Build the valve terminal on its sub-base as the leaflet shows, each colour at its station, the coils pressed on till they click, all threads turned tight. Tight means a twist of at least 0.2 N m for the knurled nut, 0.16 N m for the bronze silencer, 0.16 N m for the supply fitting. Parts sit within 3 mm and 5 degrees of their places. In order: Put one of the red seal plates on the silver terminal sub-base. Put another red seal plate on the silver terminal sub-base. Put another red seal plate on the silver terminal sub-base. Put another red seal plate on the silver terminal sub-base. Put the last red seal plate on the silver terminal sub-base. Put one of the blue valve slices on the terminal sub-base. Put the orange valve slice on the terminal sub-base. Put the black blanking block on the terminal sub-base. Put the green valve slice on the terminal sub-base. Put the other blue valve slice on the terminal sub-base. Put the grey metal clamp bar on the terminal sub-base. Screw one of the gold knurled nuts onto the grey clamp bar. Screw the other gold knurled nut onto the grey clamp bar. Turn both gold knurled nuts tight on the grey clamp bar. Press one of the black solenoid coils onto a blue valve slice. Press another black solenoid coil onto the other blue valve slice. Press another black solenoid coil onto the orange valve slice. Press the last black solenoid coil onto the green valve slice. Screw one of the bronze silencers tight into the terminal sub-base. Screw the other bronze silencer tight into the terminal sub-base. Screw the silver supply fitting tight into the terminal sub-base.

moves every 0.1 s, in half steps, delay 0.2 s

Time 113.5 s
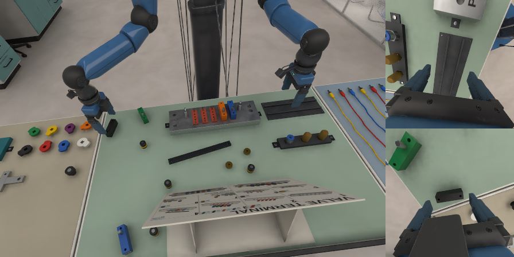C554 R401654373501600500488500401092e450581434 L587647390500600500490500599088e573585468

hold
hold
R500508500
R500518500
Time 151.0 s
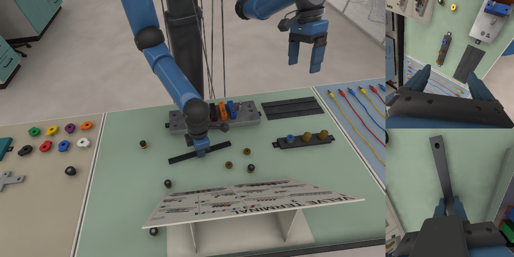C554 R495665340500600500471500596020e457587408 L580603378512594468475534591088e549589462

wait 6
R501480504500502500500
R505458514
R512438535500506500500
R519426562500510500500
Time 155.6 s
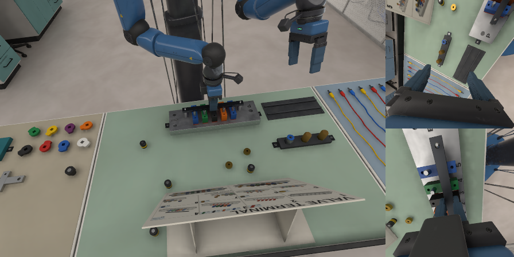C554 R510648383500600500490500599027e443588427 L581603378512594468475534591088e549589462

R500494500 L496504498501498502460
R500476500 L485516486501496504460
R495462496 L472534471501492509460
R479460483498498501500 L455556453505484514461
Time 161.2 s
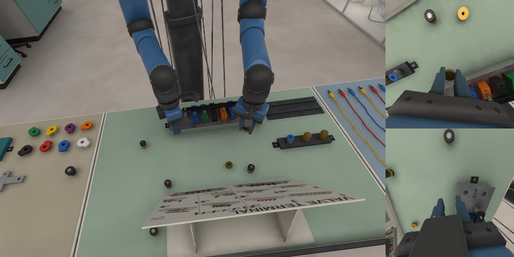C554 R474647357500600500465500594030e445588432 L539648357500600499412500548023e547585437

L497470593503488500500
L499482572501492502500
L499498547500494500500
L497508524
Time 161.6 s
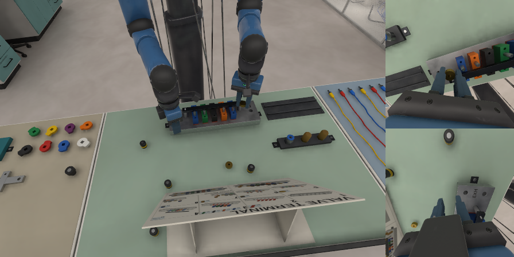C554 R474647357500600500465500594030e445588432 L538640379500600500408500538023e550589458

L499512508
L500510500
hold
hold
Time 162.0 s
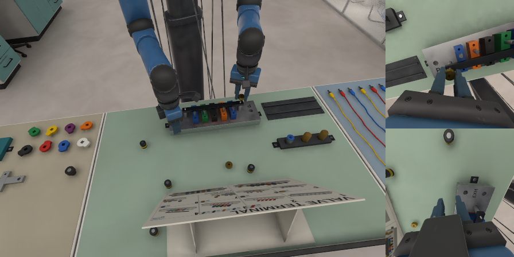C554 R474647357500600500465500594030e445588432 L538641386500600500407500536023e551588465

hold
hold
L500504500
L499508498
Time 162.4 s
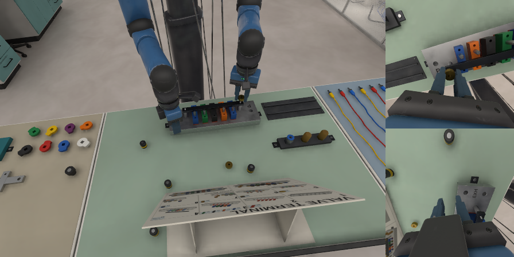C554 R474647357500600500465500594030e445588432 L538642386500600500407500536023e551588465

L497510500
L498510501
L501510502
L500506500
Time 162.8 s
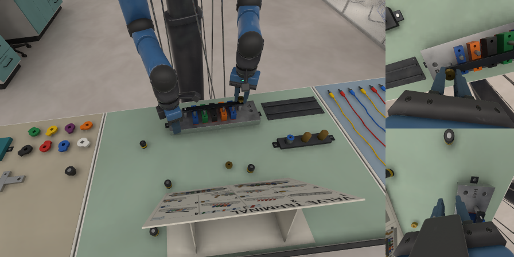C554 R474647357500600500465500594030e445588432 L538644386500600500407500536023e551588465

hold
hold
R518502487501484502512
R539506472501464502500
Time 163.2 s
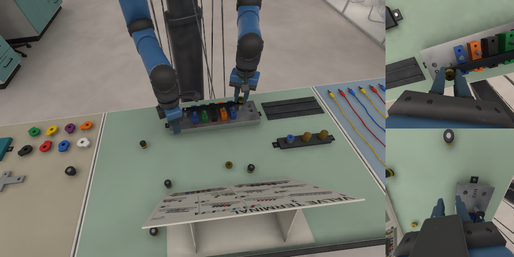C554 R474647357500600500465500594030e445588432 L538644386500600500407500536023e551588465

R565510457500434500500
R584512446500410500500
R589512442500398500500
R585510443502394499500
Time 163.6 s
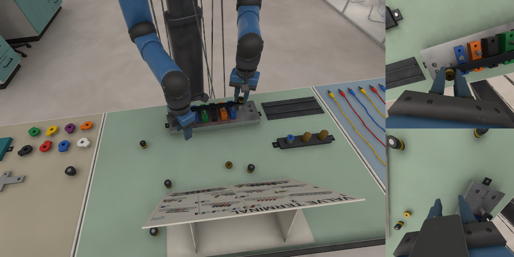C554 R484649350499600500433500574042e448589424 L538644386500600500407500536023e551588465

R583510444502392499500
R586510445499392498500
R586512445499396498500
R584512446500406500500
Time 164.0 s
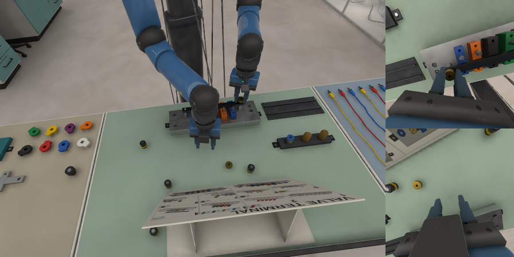C554 R503651338499600500400499502042e459587407 L538644386500600500407500536023e551588465

R568514457500432500500
R544516472499458498500
R520518486500480497500
R507516495
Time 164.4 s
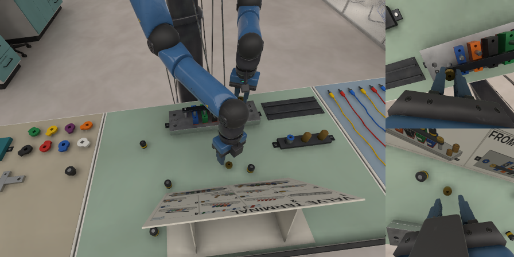C554 R520655327499600500417499445042e472580391 L538644386500600500407500536023e551588465

R500510500500500500500
hold
hold
hold
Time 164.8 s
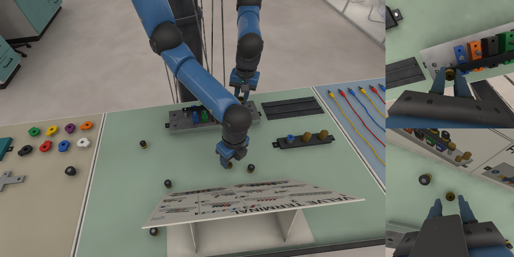C554 R521657326500600500420500440042e475577388 L538644386500600500407500536023e551588465

hold
R499500498
R498500497
hold
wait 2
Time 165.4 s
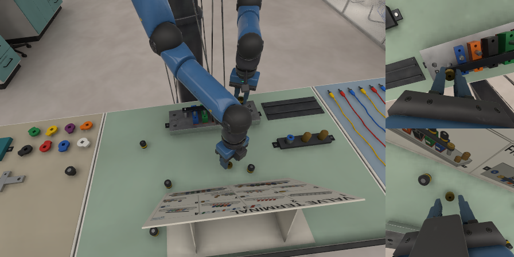C554 R521657326500600500420500440042e475577388 L538644386500600500407500536023e551588465

R500508497
R499518496
R499524496
R499528498
R500524500
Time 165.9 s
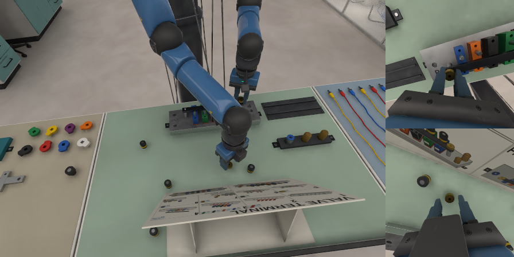C554 R521659325500600500420500440042e476577387 L538644386500600500407500536023e551588465

R500516500
R500508500
hold
hold
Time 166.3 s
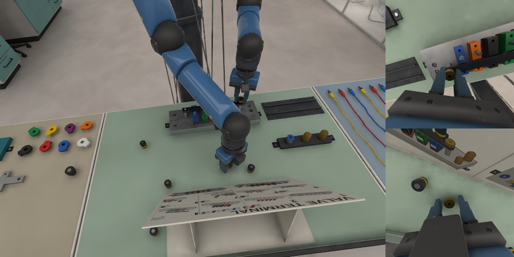C554 R521664325500600500420500440042e477575385 L538644386500600500407500536023e551588465

R500500500500500500471
hold
hold
hold
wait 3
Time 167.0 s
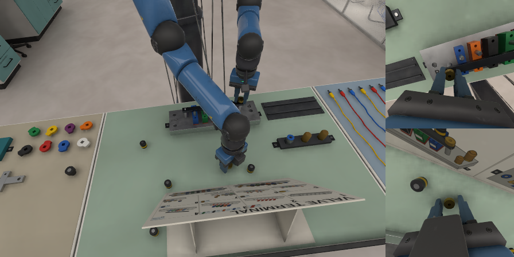C554 R521665325500600500420500440032e477575385 L538644386500600500407500536023e551588465

hold
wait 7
R494484509500486500500
R483468521500468500500
R468462545500440500500
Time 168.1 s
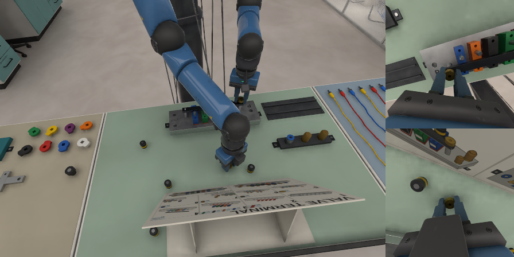C554 R521664325500600500421500439024e477575385 L538644386500600500407500536023e551588465

R455462561500414500500
R449466567500402500500
R453468565501396502500
R456470563501394502500
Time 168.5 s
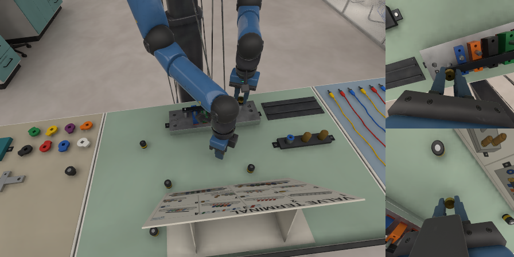C554 R513656336500600499461499408024e468583398 L538644386500600500407500536023e551588465

R456472560501394502500
R456472560501394502500
R458472559501394502500
R457472557501394502500
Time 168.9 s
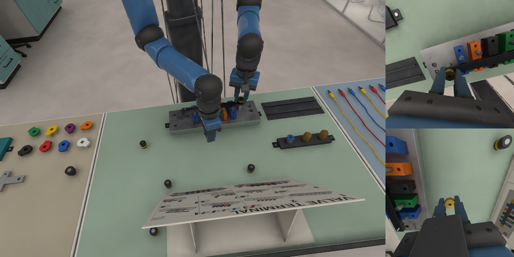C554 R503649350500600499539499408024e457588412 L538644386500600500407500536023e551588465

R455472558501396502500
R455470561501396502500
R454470564501396502500
R451474566502402499500
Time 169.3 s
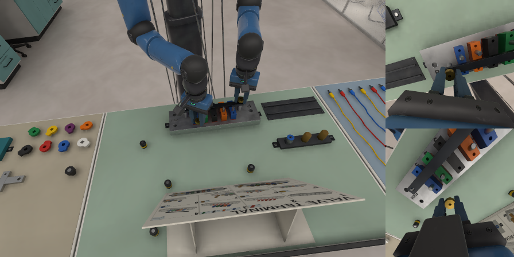C554 R494643363500600499593500464024e447589425 L538644386500600500407500536023e551588465

R454480564502412499500
R466498549501436502500
R477516530501462502500
R489522512500482500500
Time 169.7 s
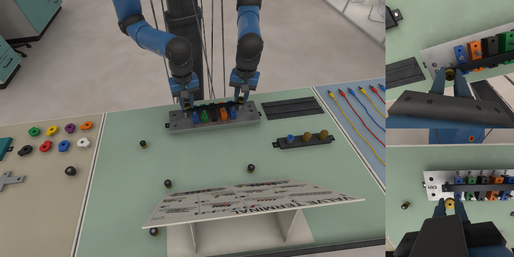C554 R484638377500600500595500532024e436586439 L538644386500600500407500536023e551588465

R497518502
R500508500
hold
hold
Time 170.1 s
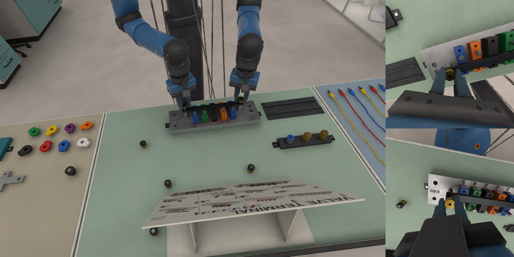C554 R482642380500600500590500543024e433585443 L538644386500600500407500536023e551588465

hold
R500502500
R501506502
R501508504
R500510503
R500510500
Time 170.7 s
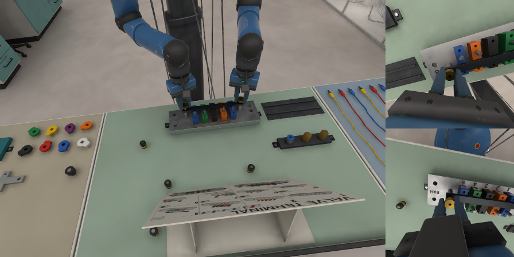C554 R482642380500600500590500543024e433585443 L538644386500600500407500536023e551588465

R499510498
hold
R499504498
hold
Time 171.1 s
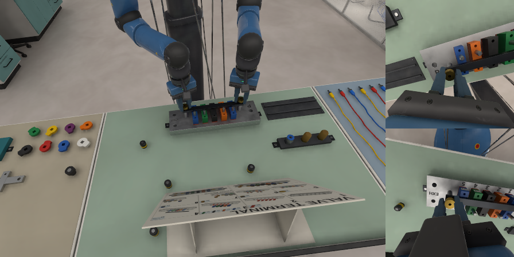C554 R482644381500600500590500543024e433585443 L538644386500600500407500536023e551588465

hold
R499502498500546500500 L500502500500546500500
R499502498500592500500 L500502500500594500500
R499500498500610500500 L500502500500610500500
R499500498500612500500 L502502499500610500500
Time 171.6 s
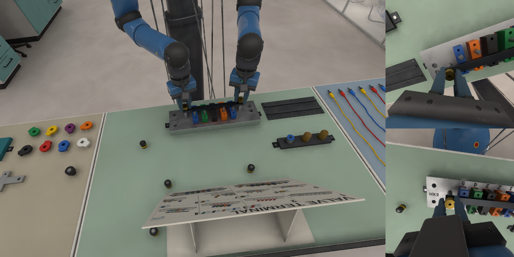C554 R482644381500600500595500531024e433585443 L538644386500600500412500548023e551588465

R499502498500612500500 L502502499500612500500
R499502498500610500500 L502502499500612500500
R499502498500610500500 L502502499500612500500
R499502498500612500500 L502502499500610500500
